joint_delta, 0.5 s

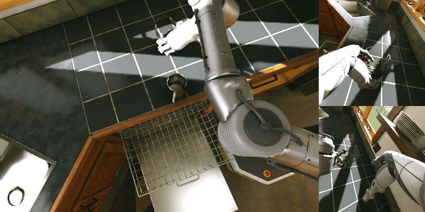R joints 95 62 -48 86 -103 97 -138, 648 -199 1320, 0 0 -100, 100 0 0, 104, tips 9 -10 133, 25 112 135, 7 113 135, -11 113 131. L joints 90 27 -73 70 -127 79 -31, 790 -33 1063, 51 -47 -72, -38 -87 30, 67, tips 12 -10 134, 26 -92 135, 7 -96 135, -11 -92 131. Torso joints 741. Camera 605 377 1618, 17 -23 -96, -91 -42 -6

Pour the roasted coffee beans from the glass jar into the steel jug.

L466581572645648610654485t502464493i498520498m500513498r500505500
